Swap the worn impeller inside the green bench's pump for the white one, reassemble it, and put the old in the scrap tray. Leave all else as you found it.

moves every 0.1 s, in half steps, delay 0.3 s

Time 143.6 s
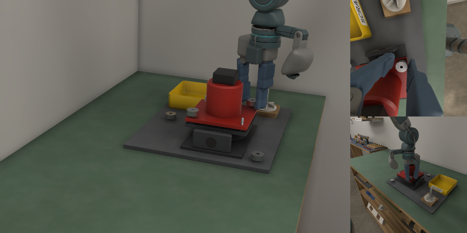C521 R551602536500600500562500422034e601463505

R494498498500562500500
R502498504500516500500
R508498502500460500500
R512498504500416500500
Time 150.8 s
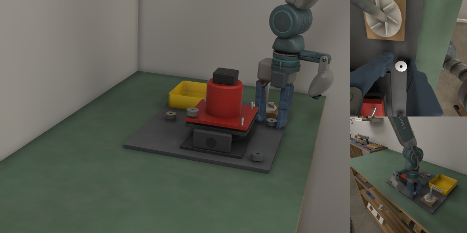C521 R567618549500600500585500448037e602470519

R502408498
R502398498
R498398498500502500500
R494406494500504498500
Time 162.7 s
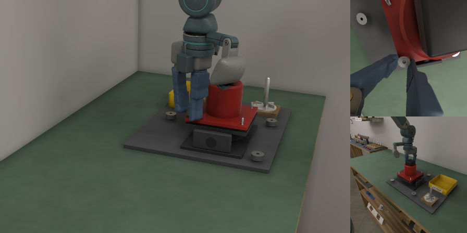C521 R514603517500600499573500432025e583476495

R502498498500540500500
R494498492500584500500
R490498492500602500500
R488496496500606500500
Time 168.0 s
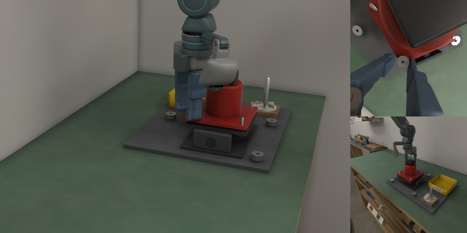C521 R512603517500600500539500408034e582476494

R502498506500516502500
R508496502500460502500
R512496494500416500500
R514496494500398500500
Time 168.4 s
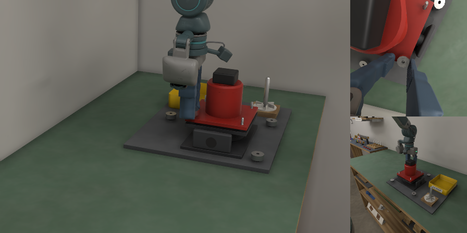C521 R510603518500600500474500403033e581478495

R516496496502394500500
R516496498502394500500
R516496502502394500500
R516496504502394500500
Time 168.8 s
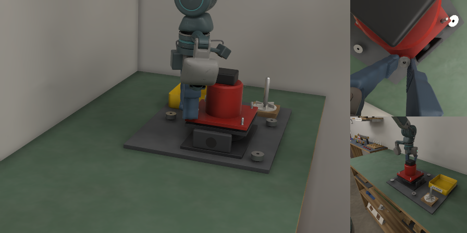C521 R511603518500600499523499403024e582477495

R514496506500400500510
R512496504500438500500
R510496500502484502500
R504496496502540500500
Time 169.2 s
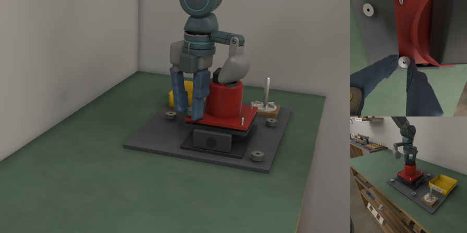C521 R514603518500600499585500447024e583475495

R494496492500584500500
R488498494500604500500
R488498496500606500500
R488498498500606500500
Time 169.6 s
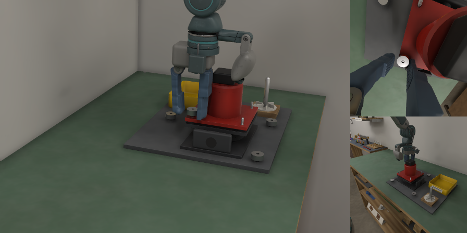C521 R516602518500600500592500461034e584475495

R486498502500606500500
R488498506500606500500
R490498508500600500466
R496496508500562502500
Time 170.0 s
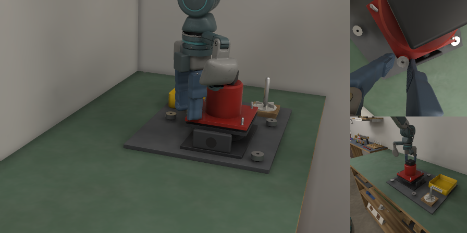C521 R512603517500600500539500408034e582476494

R502496506500516502500
R508496500500460502500
R512494494500416500500
R514494494500396500500
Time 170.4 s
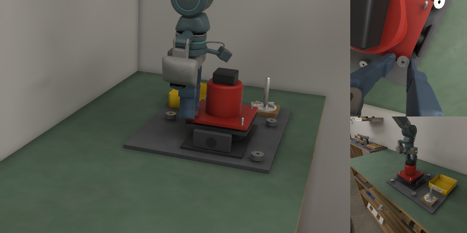C521 R510603518500600500474500403026e581478495

R516494496500394500500
R516494498500394500500
R516494502502394500500
R516496504502394502500
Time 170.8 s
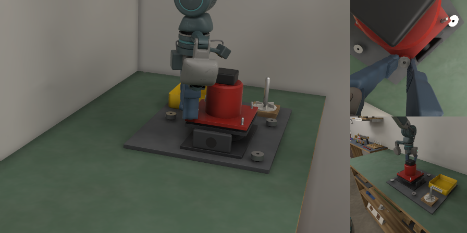C521 R511603518500600499523500403024e582477495

R514496506500402502510
R512496504500438500500
R510496500502484500500
R502496496502540500500
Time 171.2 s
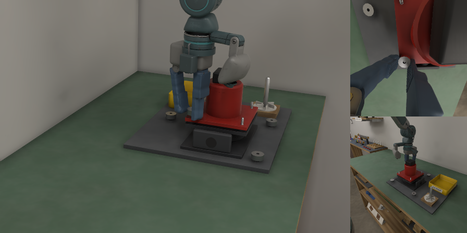C521 R514603518500600500585500448024e583475495

R494496492500584500500
R488498494500604500500
R488498496500606500500
R488498498500606500500
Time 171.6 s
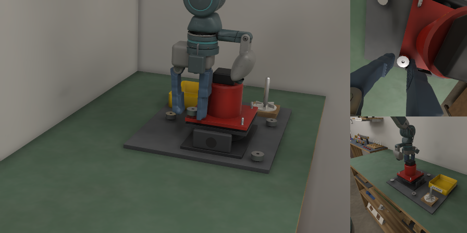C521 R515602518500600500592500461034e584475495

R488496502500606502500
R488496506500606500500
R490498508500598500500
R494498506500562500500
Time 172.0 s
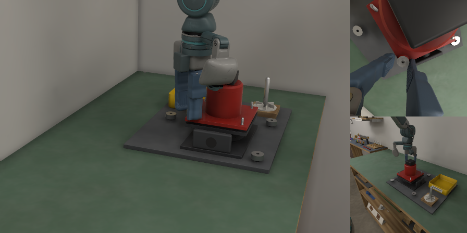C521 R512603517500600500539500408034e582476494

R500498502500524502500
hold
hold
R504496504500498500466
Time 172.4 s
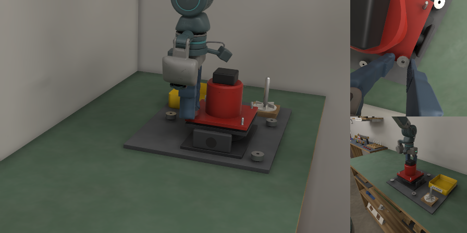C521 R510603518501600500474500403034e581478495

R506496506500492500500
R508496500500456500500
R512496494500416500500
R514496494500396500500
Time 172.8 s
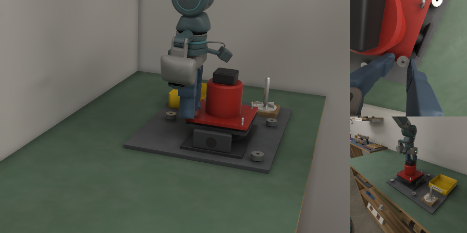C521 R510603518500600500473500404032e581478495

R516496496500394500500
R516496498500394502500
R516496502500394502500
R516496504502394500500
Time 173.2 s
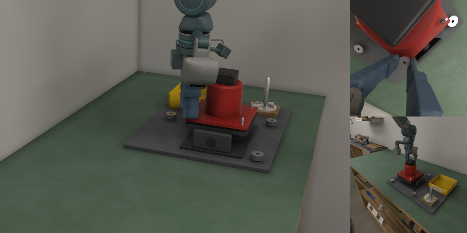C521 R511603518500600499523499403024e582477495

R514496506502402500510
R512498504502438502500
R510498500502484502500
R504496494500540500500
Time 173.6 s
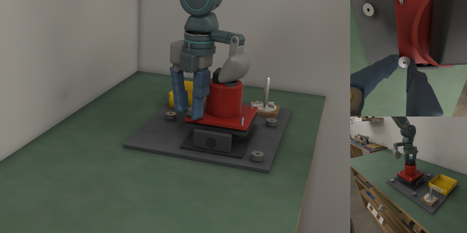C521 R514603518500600499585499448024e583475495

R494496492500584500500
R488498494500604500500
R486498496500606500500
R488498500500606500500
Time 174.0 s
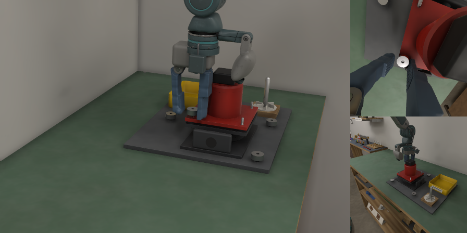C521 R516602518500600500592500461034e584474495

R488496502500606500500
R488496506500606500500
R490498508500598500466
R496498508500562502500
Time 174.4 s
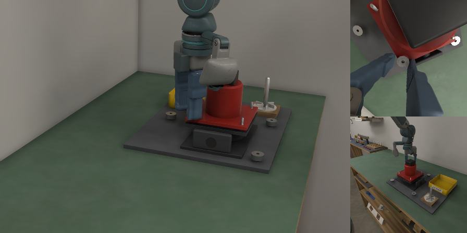C521 R512603517500600500539500408034e582476494

R502498506500516502500
R508496500500460502500
R512496496500418500500
R516496496500396500500
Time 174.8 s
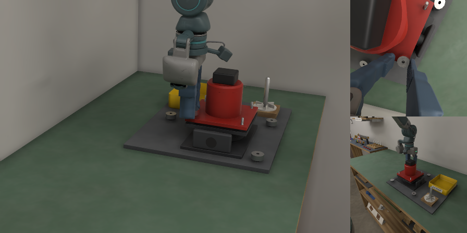C521 R510603518500600500475500403034e581478495

R516496498500392500500
R516496500500392500500
R516496502500394500500
R516496504502394500500
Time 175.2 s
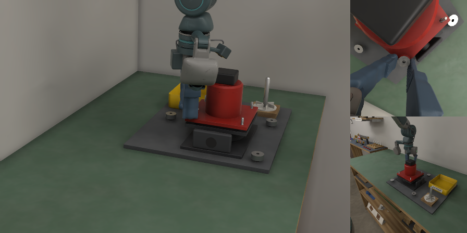C521 R511602517499600500523500403025e582477495

R514496506502402500510
R512496504500438500500
R510498500500484500500
R502498496502540500500
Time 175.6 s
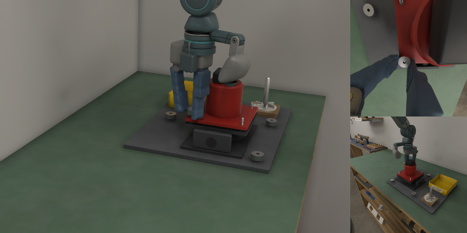C521 R514602518500600499585500448024e583475495

R494498492502584500500
R488496492500604500500
R488498496500606500500
R488498500500606500500
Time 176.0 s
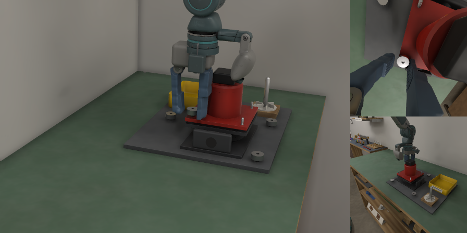C521 R515602518500600500592500461034e584475495

R488496502500606502500
R488496504500606502500
R490498508500598500466
R496498508498562500500
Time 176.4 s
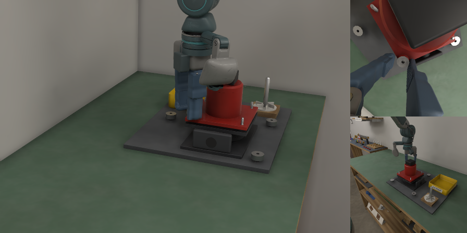C521 R512603517500600500539500408034e582476494

R502498508500516500500
R508496502500460502500
R512496496500416502500
R514496494500396502500
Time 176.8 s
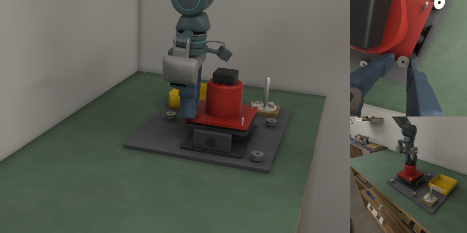C521 R510603518500600500475500403033e581478495

R516496496502394500500
R516496498502394500500
R516496502502394500500
R516496504502394500500
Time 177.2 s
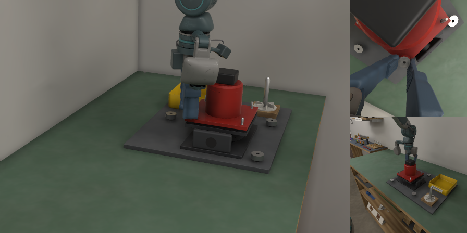C521 R511603518499600499523499403024e582477495

R514496506502402500510
R512496504500438500500
R510496500500484500500
R504496494502540500500
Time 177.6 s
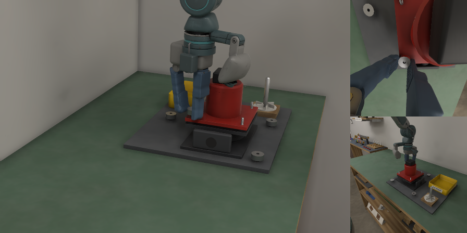C521 R514603518500600499585500448024e583475495

R498496492502584500500
R494496492500604500500
R488496494500608502500
R486498498500608500500
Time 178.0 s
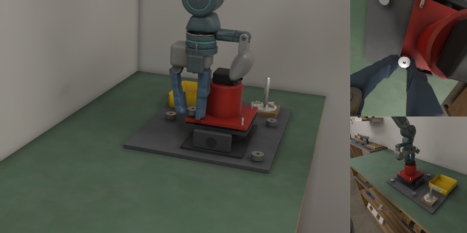C521 R515603518500600500592500462024e584475495

R486498502500606500500
R488498506500606500500
R490498508500598502466
R496496510500562502500
